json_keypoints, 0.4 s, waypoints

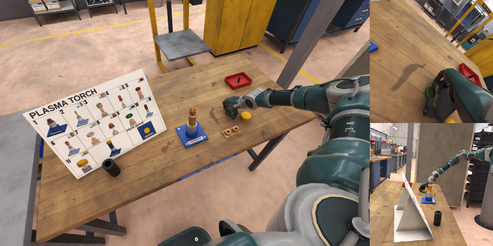R 544 -471 -1, 0 0 -100, 100 0 0, 16, tips 17 25 106, 17 67 108, 7 44 65, -10 41 58, -22 41 53. Base. Head -24 53. Camera 121 -36 659, 55 -24 -80, -40 -92 0
{"arm": {"points": [544.2, -471.2, 118.6, 525.9, -471.3, -1.3, 561.7, -471.5, -1.5], "thumb": [17.0, 24.8, 106.3], "index": [17.3, 67.5, 107.8], "middle": [6.5, 43.7, 65.3], "ring": [-10.1, 41.1, 58.2], "little": [-21.8, 40.9, 52.9]}, "base": [0.0, 0.0, 0.000], "head": [-0.413, 0.918]}

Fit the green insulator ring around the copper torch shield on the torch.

{"arm": {"points": [543.2, -448.2, 158.6, 525.9, -448.8, 38.7, 559.4, -449.3, 38.5], "thumb": [16.6, 25.7, 104.9], "index": [17.3, 64.3, 106.6], "middle": [6.5, 43.7, 65.6], "ring": [-10.2, 41.3, 58.0], "little": [-21.5, 40.9, 52.7]}, "base": [0.5, -0.2, 0.000]}
